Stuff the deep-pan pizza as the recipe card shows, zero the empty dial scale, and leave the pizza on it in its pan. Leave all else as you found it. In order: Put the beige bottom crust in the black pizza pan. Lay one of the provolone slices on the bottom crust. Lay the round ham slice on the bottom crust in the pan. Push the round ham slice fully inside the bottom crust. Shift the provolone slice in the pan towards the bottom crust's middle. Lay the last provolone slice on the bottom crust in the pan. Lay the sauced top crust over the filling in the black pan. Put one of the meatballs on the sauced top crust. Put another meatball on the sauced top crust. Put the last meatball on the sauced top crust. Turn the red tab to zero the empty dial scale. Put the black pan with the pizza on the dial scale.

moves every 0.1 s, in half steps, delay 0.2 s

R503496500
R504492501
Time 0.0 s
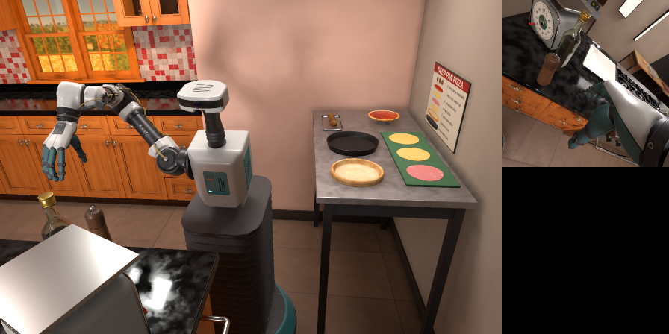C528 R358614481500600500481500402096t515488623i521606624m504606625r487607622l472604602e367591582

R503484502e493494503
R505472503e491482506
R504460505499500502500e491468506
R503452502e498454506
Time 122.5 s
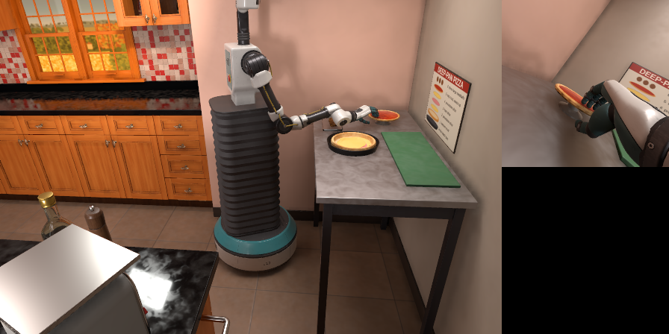C528 R660675716571565529560424525035t515522624i521572625m504572625r488573622l472575609e533663688

R516496509
hold
hold
hold
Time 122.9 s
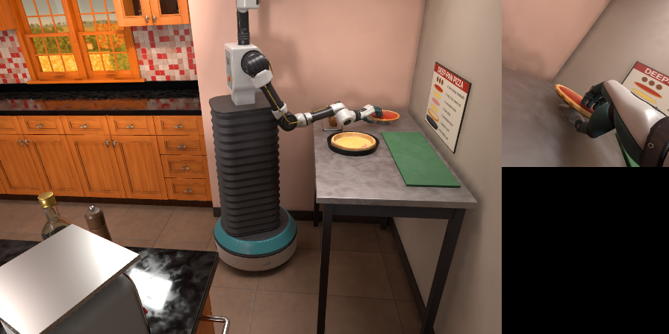C528 R666675718570565529560424525035t515522624i521572625m504572625r488573622l472575609e539661690

hold
R499496502
R497496500
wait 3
Rt500505500i500496500m500495500r500494500l501494500
hold
Ri500496500r500494500
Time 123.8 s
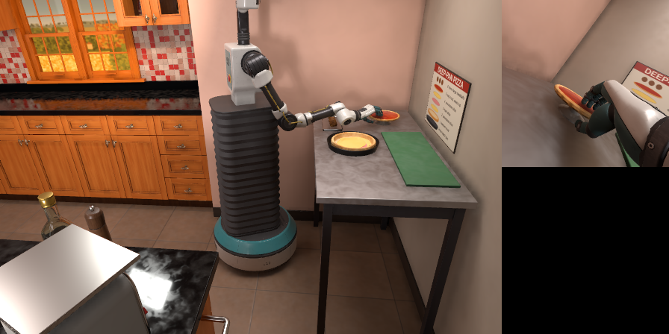C528 R666675718570565529560424525035t515522624i521572625m504572625r488573622l472575609e539661690

Rt500504500i500496500m500501500r500494500l500495500
Rt500504500i500496500m500501500r500494500l500495500
Rt500504500i500496500r500494500
Rt500504500i500501500r500499499l500495500
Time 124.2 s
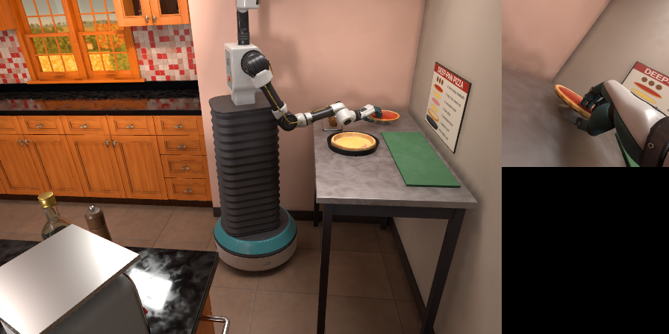C528 R666675718571565529560424525026t515527624i521567625m504569625r488565622l473568609e539661690

Rt500504500r500500499l500495500
Rt500503499i500497499m500499499r500498499l499500500
Rt500505498i500493499m500498499r500498499l500502500
hold
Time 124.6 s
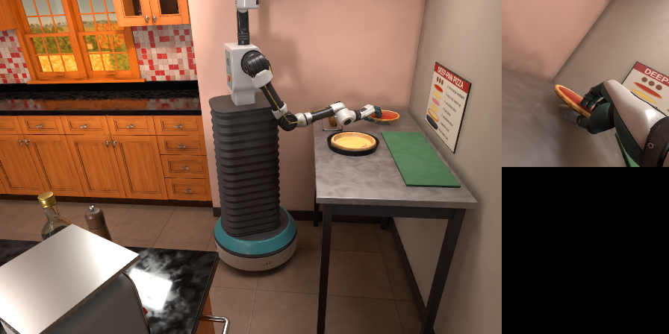C528 R666675718571565529560424525022t515531624i521568625m504570625r487565622l473561609e539661690

Rm500498500r500497499
Rt500505499
R499498502500500500500t500506499i499494499
Rt500507498i499493498m500498500
Rt501509498
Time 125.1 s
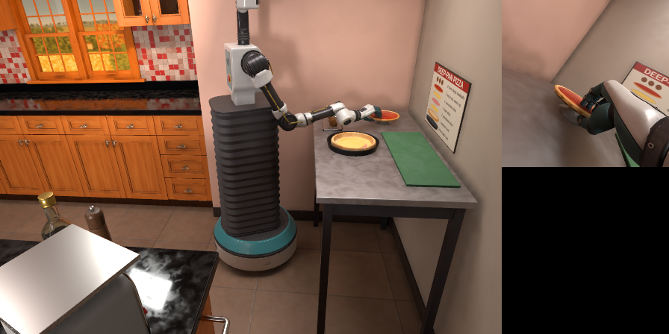C528 R665675718571564529560424525019t515532623i521565625m504567625r487564621l472564609e539661690

R499494502t501510497i500492497m500497499l500499500
R499476502
R497456500t501511497i500491498r501497499
R497440500t501511497i499491498m500497499
R497434500t500508498r501497499
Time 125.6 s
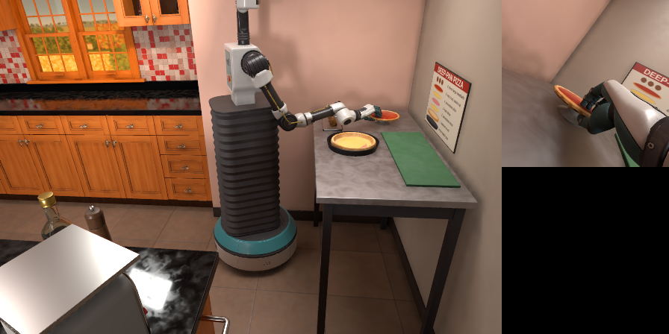C528 R666674718571564529559423525016t516534623i521564625m504566624r487563621l472563609e539661690

R497430500t500508498i499491498r500498500l500499500
R497430498m500499500
R494430491500502500500m500498500
R492430484500506500500t501508497i500492497r500498499l500498500
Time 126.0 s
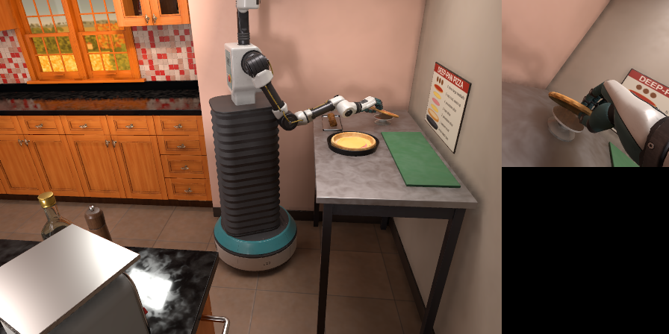C528 R666662718571565529560424525009t515539622i520561625m504564624r488561621l472563609e539660691

R490430473500508500500i500492497m500498500r500497499
R488432462501510498500t501509497
R485442448501514498500t501508498i500492497
R482456438500516500500i500491497m500499500
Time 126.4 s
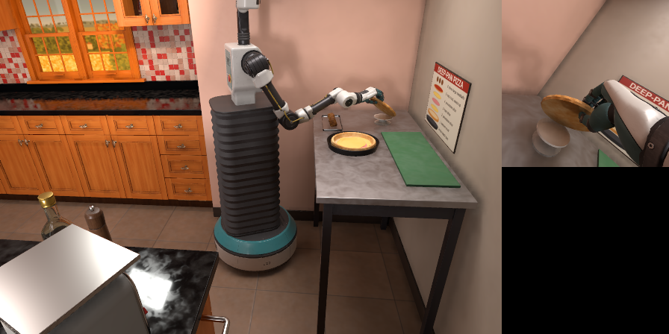C528 R665648714571565527561424523006t515540622i521560625m504562624r488561621l472561609e541660690

R480470432498518499500
R479482429498520499500i500490497m500498500l500499500
R479492426501522498500m500498499
R480494425501522498500
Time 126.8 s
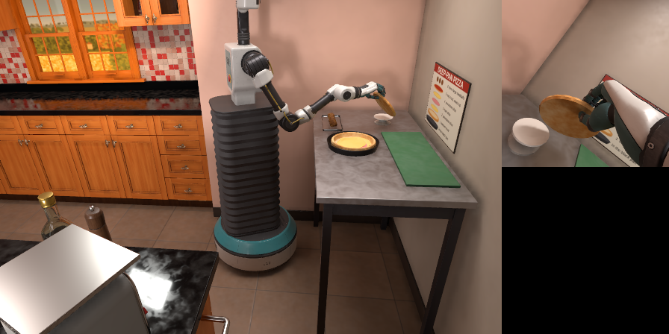C528 R662639701574565519563424516006t516540622i521560625m504561624r488560621l472560609e540660683

R479496426500520500500
R479494426498520499500
R480496427498522499500
R481498426498522499500
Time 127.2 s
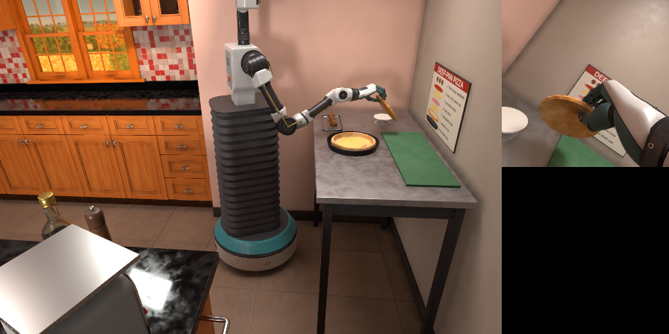C528 R658639685576565508564424506006t516540623i521560625m504561624r488560621l472560609e536661672

R480496427500520500500
R480496427500520500500
R479496426500520500500
R481496426500520500500
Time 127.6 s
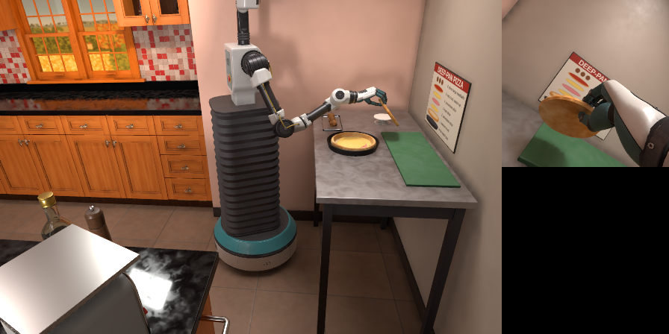C528 R655639669576565497565424497006t516539623i521560625m504561624r488560621l472560609e531660660

R482494428498520499500
R483496434498520499500
R485496445500516500500
R489496460501512498500
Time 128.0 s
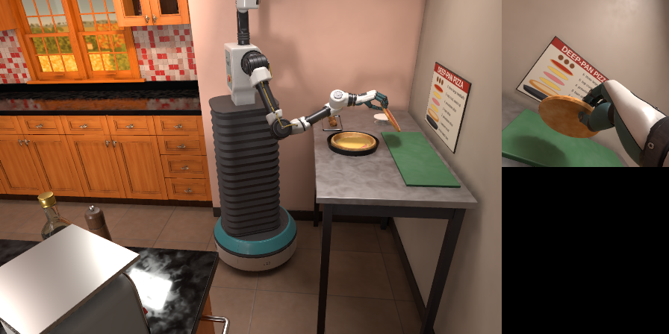C528 R651639653575565486564424488006t516539623i522560625m504561624r488560621l472560609e527656646

R493496478
R496496495
hold
Rt499508497i499490496m500497499r500499500
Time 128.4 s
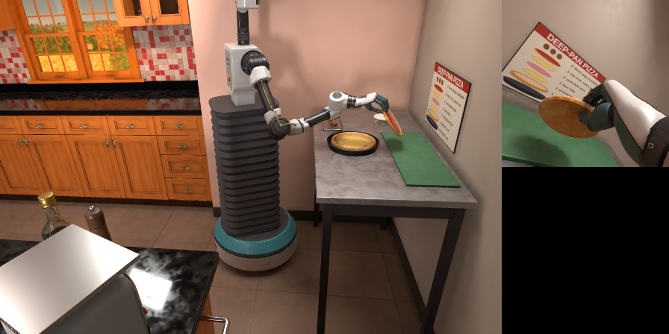C528 R649639643574564480562424482006t516539623i522560625m504561624r488560621l472560609e525652639

hold
B497500501
B487499505
B474499511
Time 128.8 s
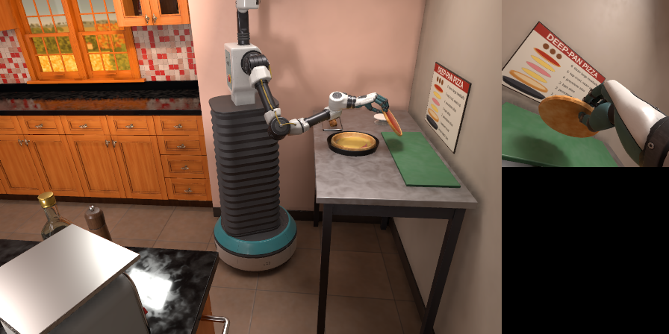C528 R649639643574564480562424482005t515539623i521559625m504560624r488560621l472560609e525652639

B461498515
B450497519
B444497522
B440496524
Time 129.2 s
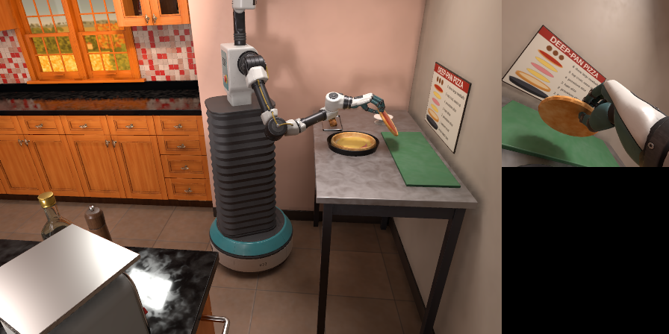C528 R642639645574565482563424484005t515539623i521559625m504560624r487560621l472560609e517651636

B440496524
B443496523
B450497520
B458498516
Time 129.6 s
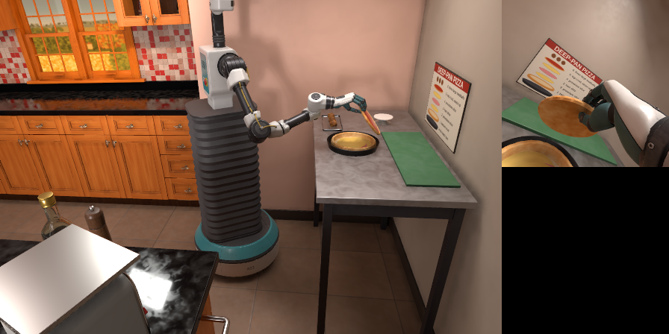C528 R622639648575564487563423489005t515539623i521559625m504560624r487560621l472560609e499651631

B470499512
B484499507
hold
hold
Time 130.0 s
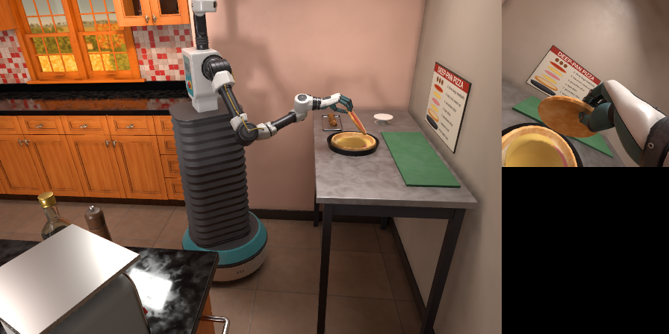C528 R607638649576564491564423492005t515539623i521559625m504560624r487560621l472560609e486652626

hold
hold
hold
hold
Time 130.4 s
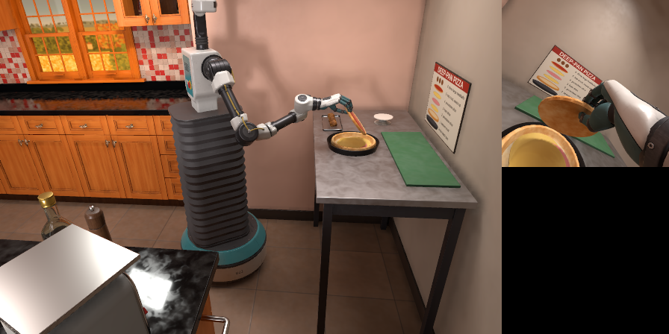C528 R608639650576565491564424492005t515539623i521559625m504560624r487560621l472560609e486652626

Rt500508498m500497498r500498500
hold
hold
hold
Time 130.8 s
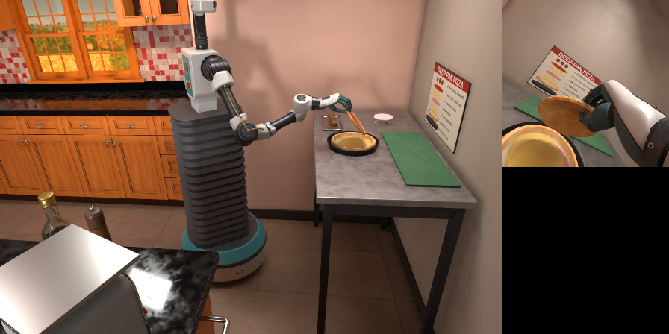C528 R607639649576564491564423492005t515539623i521559625m504560624r487560621l472560609e486652626

hold
hold
R508508499
R521520495
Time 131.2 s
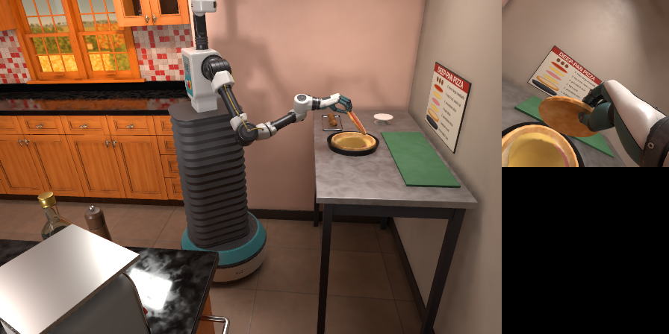C528 R607639650576565491564424492006t515538623i521559625m504560623r487560622l472560609e486652626

R526528494
R525526496
R516524499498500499500
R507522500
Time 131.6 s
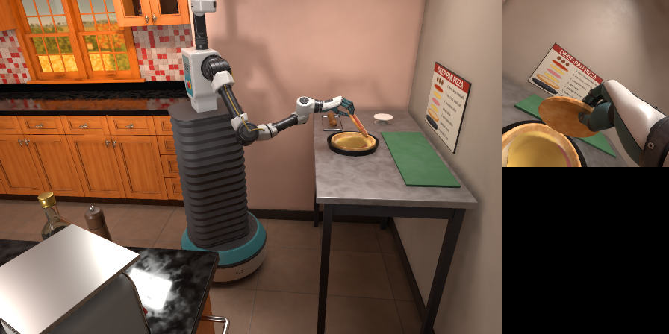C528 R611643648576565491564424492006t515538623i521559625m504560623r487560622l472560609e487652628

R497520500
R490522503500500500500
R482522505500500503500
R475522504500500503500
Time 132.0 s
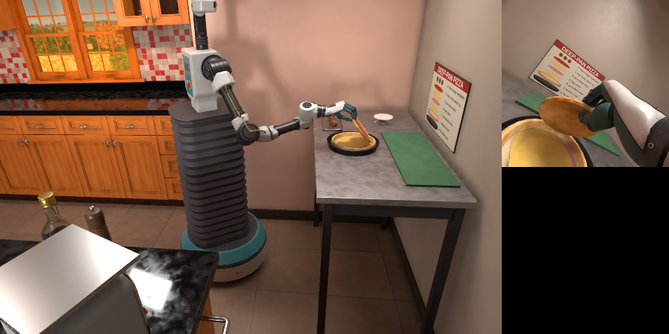C528 R613649648576564491564423493006t515538623i521559625m504560623r487560622l472560609e487654630

R472520505500500503500
R475516504500500503500t501510497i499490497m501497499r500498500l500499500
R483508503
hold
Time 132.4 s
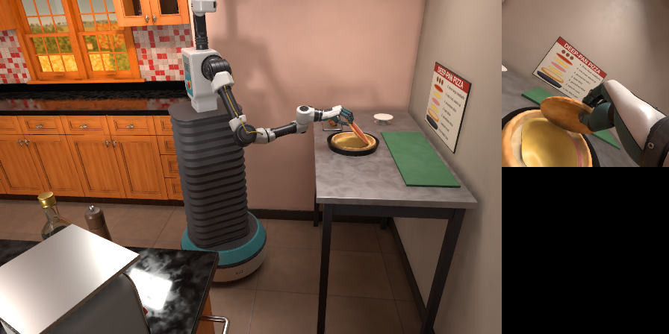C528 R609654648575566491565425492006t515538623i521558624m504559623r487560622l472560609e483655629

Rt501512496r500498499l500499500
hold
hold
R490512503500500503500t501507498i500496498m500499499r500499500
R482526505501500506500t500499500i500500501m500501500r500500501
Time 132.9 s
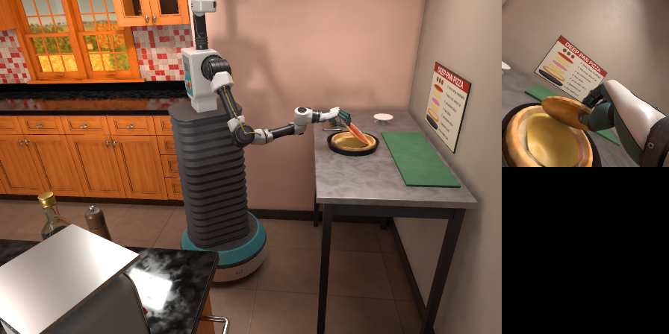C528 R607656649574566491566425492006t515537624i520557625m505558623r487558622l472558609e481655628

R478534504501500508500t500498500i500502500m500502500r500503500l500503500
R479532505501500508500t500496500i500504500m500505501r500505500l500505500
R482532505500500510500t500492500i500508500m500507501r500508499l501509500
R485532504500500510500t500491500i500508500m500505502r500508500l500509500
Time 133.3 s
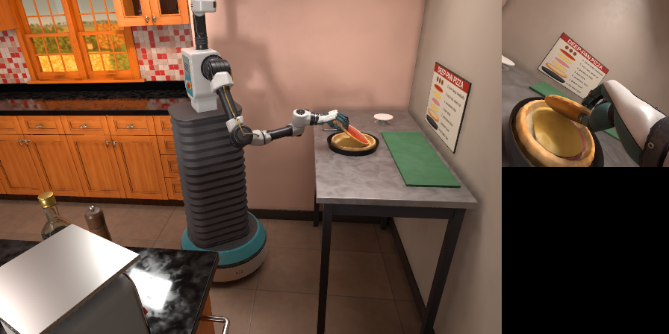C528 R604661649572569492569428492009t515535624i520558625m505559623r487559622l472558609e479656628

R488530504500500510500t500492500m499503502r500505500l500507500
R488528504501500513500m499502501
R489518502503500517500t501498499
R487504501504502522500m500501500
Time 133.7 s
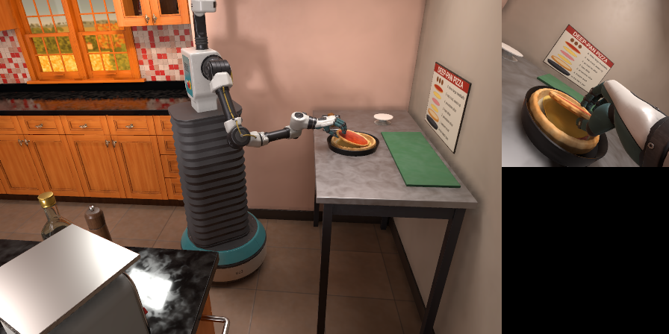C528 R601668649567574492573433491026t514525624i520566625m505566625r487568622l472568609e476657630

R486488502503502527500t501501500
R487474505502500528500
R489446505502498521500t500502500
R490420503501498513500t500503500
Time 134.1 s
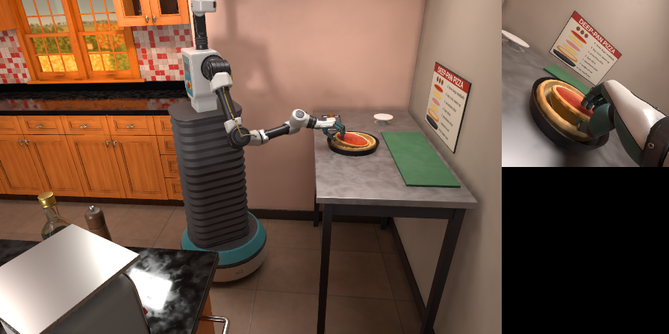C528 R598671649555583493582444489029t515523624i520567625m504567625r487568622l472570609e477657630

R493418503
R496434502499500504500
R497458500
R499478502
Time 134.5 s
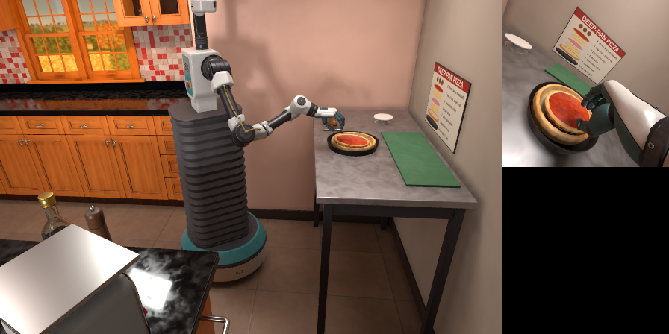C528 R596658650546589495588453490027t515525624i520567625m504567625r487568622l472570609e483652624

hold
hold
R499496502
hold
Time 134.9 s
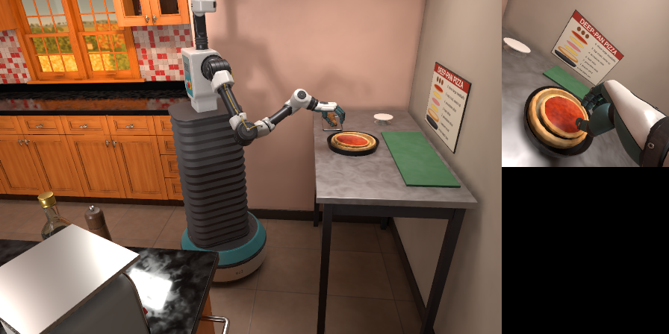C528 R596653650545589495589455490026t516526624i520567625m504567625r487568622l472570609e485650622

hold
R508512489
R517528473
R523538465
R524540463
R523538465
